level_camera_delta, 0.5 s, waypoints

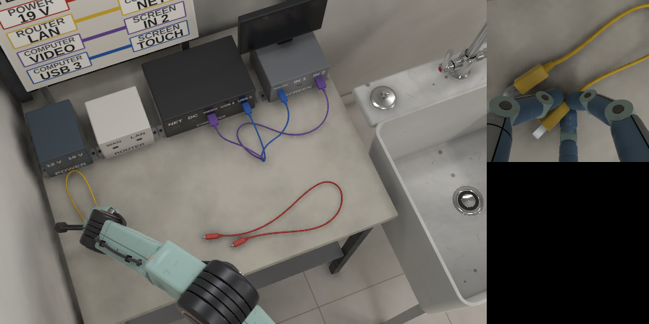R -308 1433 400, -20 93 32, 50 -19 85, 7, tips 0 -14 146, 6 3 145, -11 7 146. Base. Camera 1454, 1 93 36, 100 -1 0

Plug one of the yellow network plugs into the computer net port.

R505475502500501500493t500510496i488494493m513492493 B500500500
